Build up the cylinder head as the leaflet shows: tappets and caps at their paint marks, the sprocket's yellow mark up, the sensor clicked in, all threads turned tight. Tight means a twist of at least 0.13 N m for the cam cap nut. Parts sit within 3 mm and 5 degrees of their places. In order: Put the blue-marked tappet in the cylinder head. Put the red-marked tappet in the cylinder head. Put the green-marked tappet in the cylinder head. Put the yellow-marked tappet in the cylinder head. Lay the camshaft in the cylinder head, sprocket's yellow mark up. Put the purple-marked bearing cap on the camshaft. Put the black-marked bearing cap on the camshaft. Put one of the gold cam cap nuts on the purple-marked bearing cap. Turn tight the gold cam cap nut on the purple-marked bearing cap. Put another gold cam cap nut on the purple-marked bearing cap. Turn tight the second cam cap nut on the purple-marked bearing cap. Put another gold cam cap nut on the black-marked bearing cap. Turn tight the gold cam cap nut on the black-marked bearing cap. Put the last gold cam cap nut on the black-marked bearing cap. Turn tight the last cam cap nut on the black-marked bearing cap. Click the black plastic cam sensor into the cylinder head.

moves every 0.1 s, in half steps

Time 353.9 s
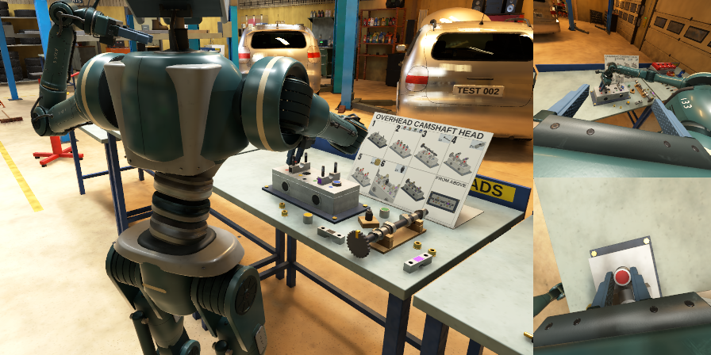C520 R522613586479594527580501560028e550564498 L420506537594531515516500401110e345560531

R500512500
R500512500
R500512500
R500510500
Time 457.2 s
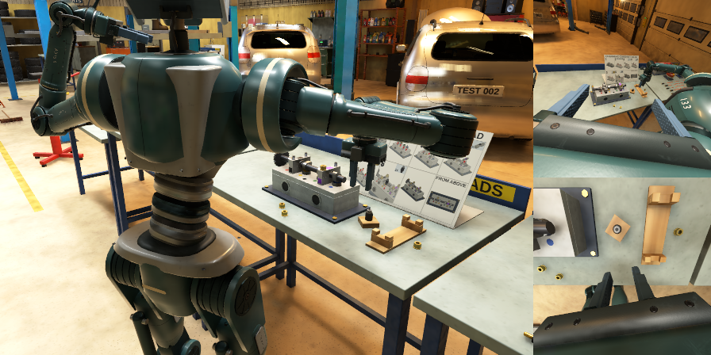C520 R564603504500600500577500437035e585547431 L420506537594531515516500401110e344560531

R570542427500440500500
R576544435500440500500
R581546442500438500500
R587548450500438500500
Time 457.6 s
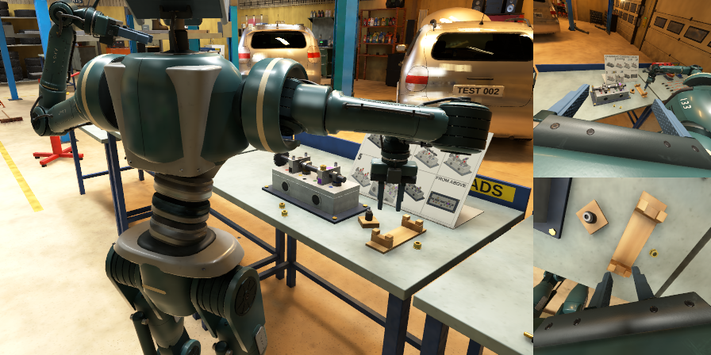C520 R580613489500600500597500477035e582540416 L420506537594531515516500401110e344560531

R588548461502442499500
R584544471502448499500
R568540480500456500500
R538538492500466500500
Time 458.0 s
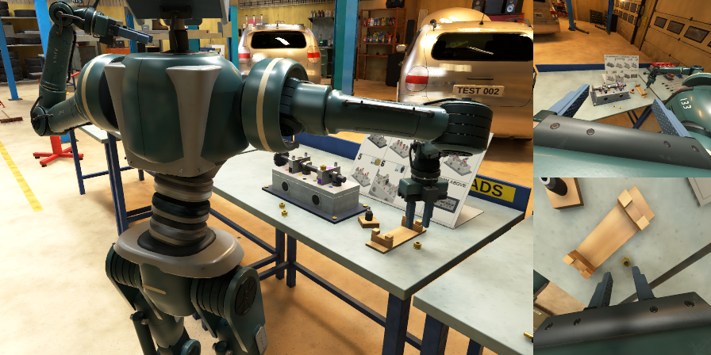C520 R599623482499600500598501518035e581540414 L420506537594531515516500401110e344560531

R513530499501478497500
R502514499499490498500
hold
hold
hold
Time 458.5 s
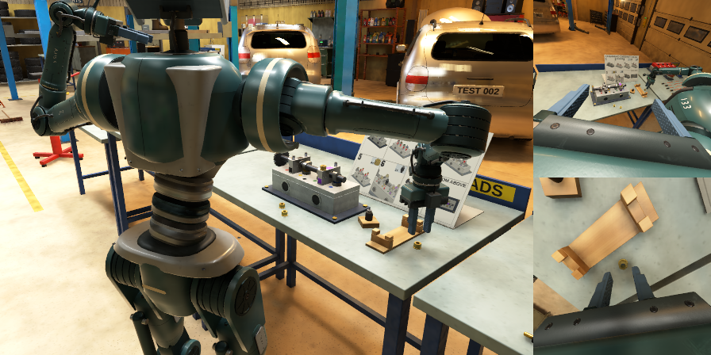C520 R600626482500600500597500525035e581541415 L420506537594531515516500401110e344560531

R500500500
R500502500
R501512502
R502526504502498499500
R503534503
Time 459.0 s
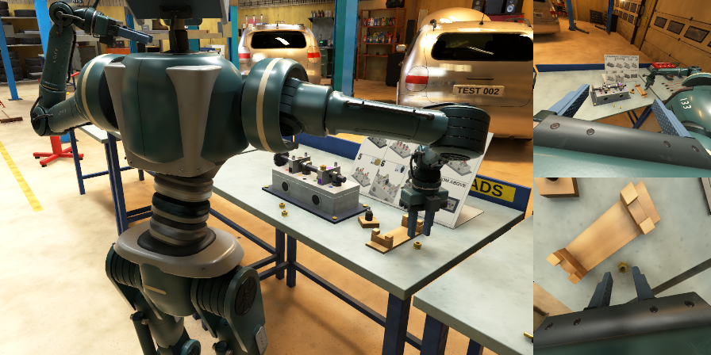C520 R600630483500600500597500526035e582543416 L420506537594531515516500401110e344560531

R503536501
R500530500
R501524502
R500514500
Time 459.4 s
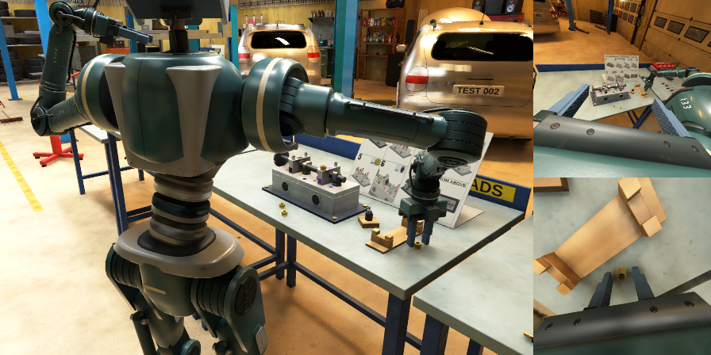C520 R600636483500600500596500526035e582545418 L420506537594531515516500401110e344560531

R500506500
hold
R500500500500500500472
hold
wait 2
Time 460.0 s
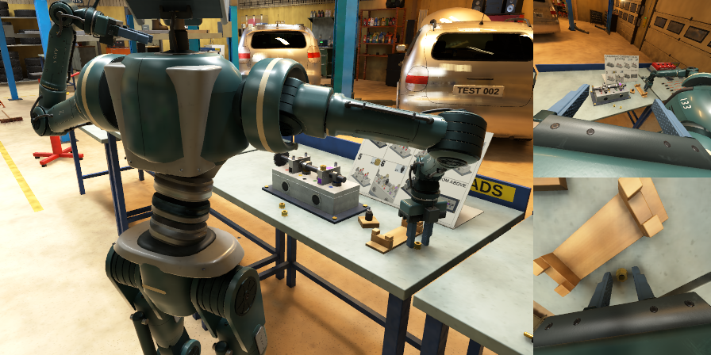C520 R600636483500600500596500526035e582546418 L420506537594531515516500401110e344560531

hold
hold
hold
hold
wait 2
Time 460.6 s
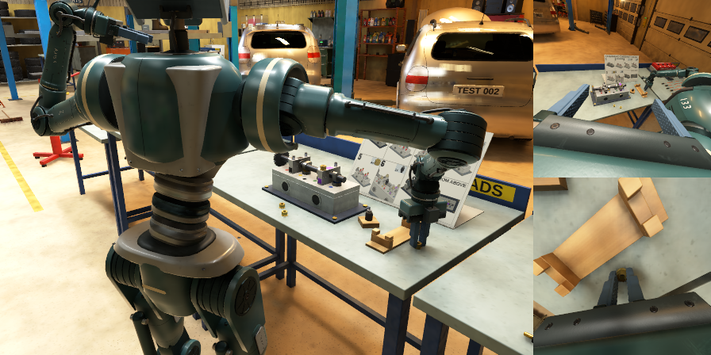C520 R600636483500600500596500526016e582546418 L420506537594531515516500401110e344560531

R497478503500478500500
R492456512500454500500
R477448537500444500500
R461450564500444500500
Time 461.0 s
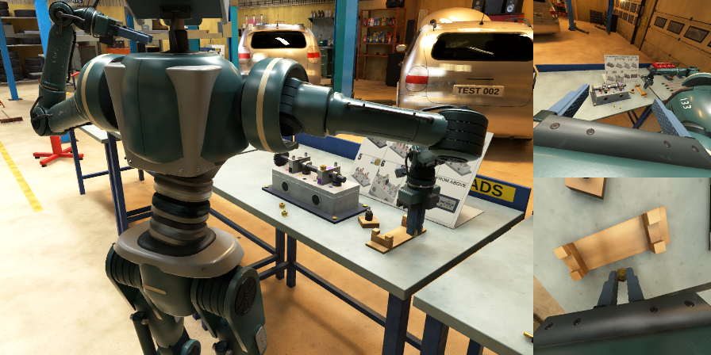C520 R598629486500600501586499551016e582544418 L420506537594531515516500401110e344560531

R451456581500444500500e511514548
R449458587500444500500
R448458585500446500500
R447458583500446500500
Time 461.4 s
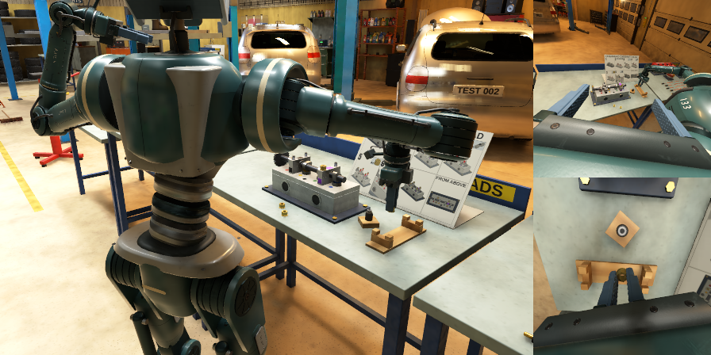C520 R587619504500600500558500582016e584548430 L420506537594531515516500401110e344560531

R450458584500444500500
R451458586500444500500
R451460586500446500500
R450460584502446499500
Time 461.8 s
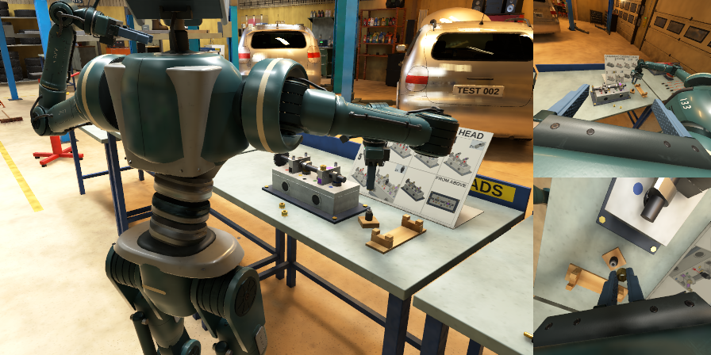C520 R576610523500600500519500598016e584551448 L420506537594531515516500401110e344560531

R450458584502446499500
R450458584501446497500
R448458585499446498500
R450460584500446500500
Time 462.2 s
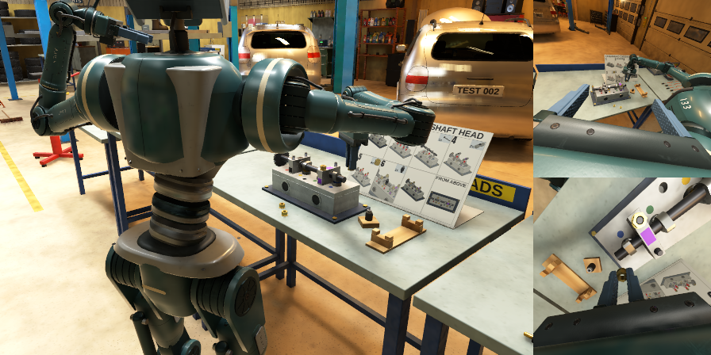C520 R564601541500600500478500598016e579550467 L420506537594531515516500401110e344560531

R454462578500450500500
R462470566502456499500
R474488545502468499500
R487506524500478500500
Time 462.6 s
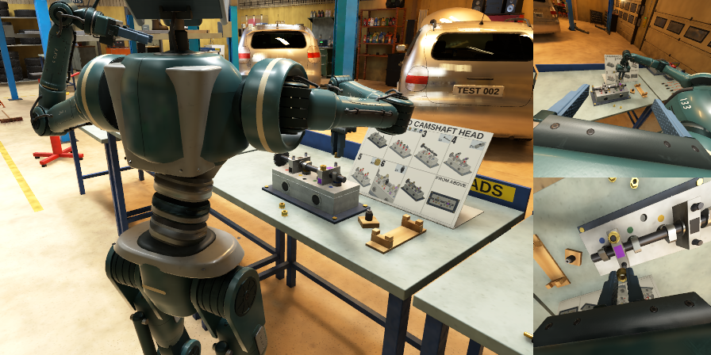C520 R555596556500600500447500585016e573547482 L420506537594531515516500401110e344560531

R497510508
hold
R502502499502500499500
hold
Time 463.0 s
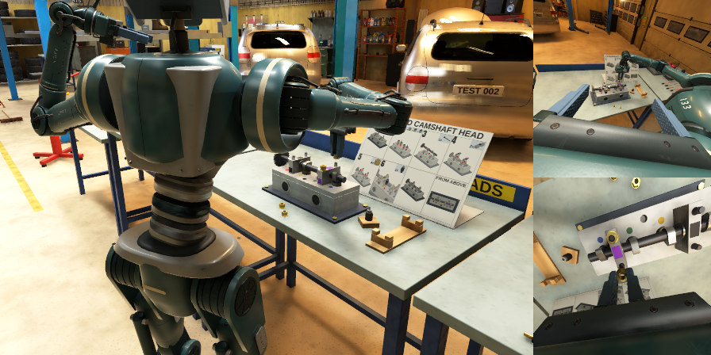C520 R555597556501600501444500583016e572548482 L420506537594531515516500401110e344560531

R499500498500500500500
hold
R500504500498500501500
R500510500
R499512498
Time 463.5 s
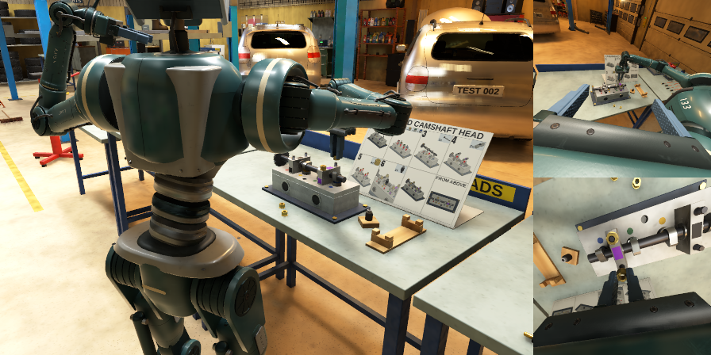C520 R555598556500600500444500583016e572548483 L420506537594531515516500401110e344560531

R499512498
R499512498499500503500
R498512501
R498510501
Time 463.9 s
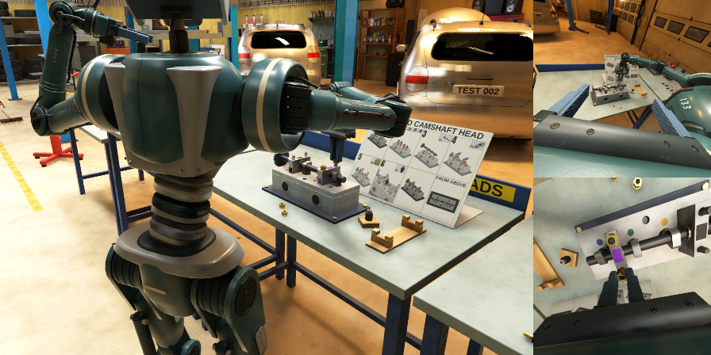C520 R555600556499600499444500583016e572550482 L420506537594531515516500401110e344560531

R500510500
R500512500
R500512500
R500500500
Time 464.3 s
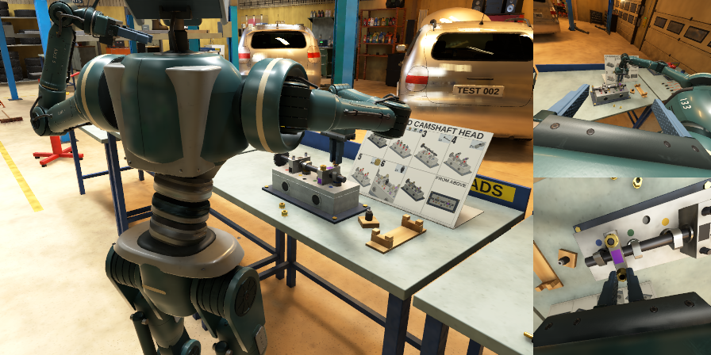C520 R555602556499600500444500583016e572550482 L420506537594531515516500401110e344560531

hold
hold
hold
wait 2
R500500500500528500500
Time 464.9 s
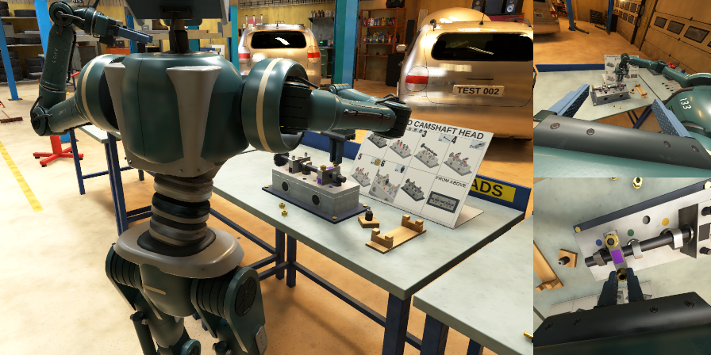C520 R555602556499600500444500583016e572550482 L420506537594531515516500401110e344560531

R500500500499560498500
R500500500499586498500
R500500500500602500500
R502500499498610501500
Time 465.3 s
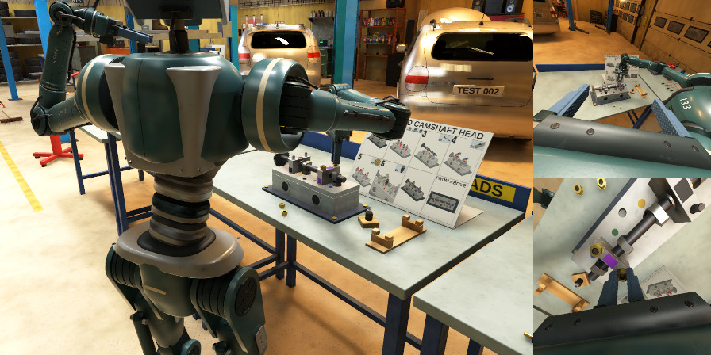C520 R555602556499600500499500600016e571551482 L420506537594531515516500401110e344560531

R502500499497612499500
R502500499499612498500
R501500497499612498500
R501500497497612499500
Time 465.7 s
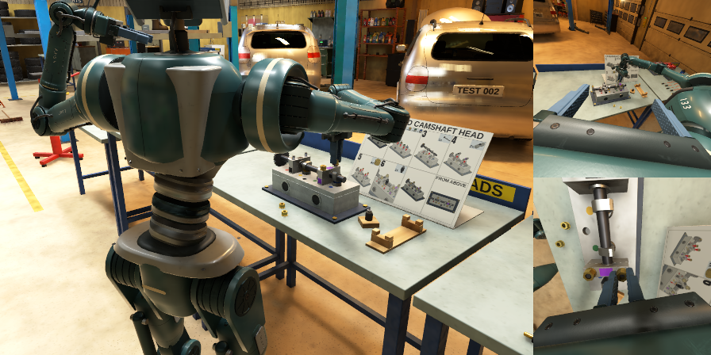C520 R555602556499600500566501575016e571553482 L420506537594531515516500401110e344560531

R499500498497612499500
R499500498499610498500
R499500498499610498500
R499500498497612499500
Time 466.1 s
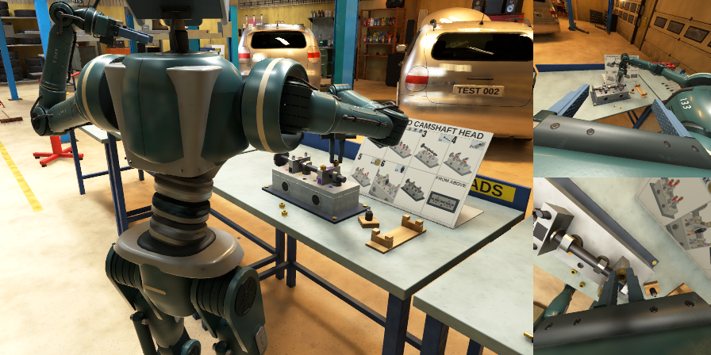C520 R555602556499600500600501491016e570555483 L420506537594531515516500401110e344560531

R499498498498612501500
R499498498500612500500
R497498499499610498500
R497498499500610500500e492518501
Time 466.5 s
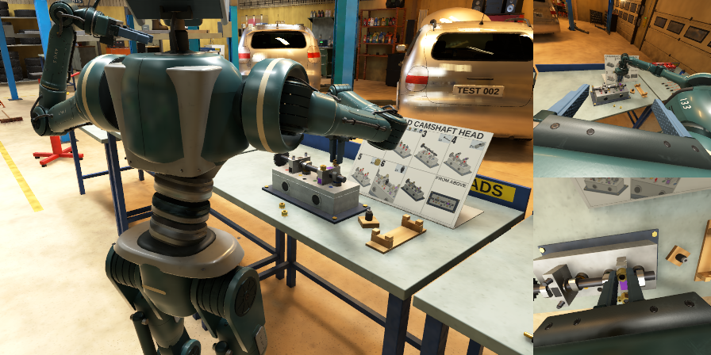C520 R555602556499600499560500420016e569557483 L420506537594531515516500401110e344560531

R497498499500612500500
R497498499498612501500
R497498499500612500500
R496498502500612500500
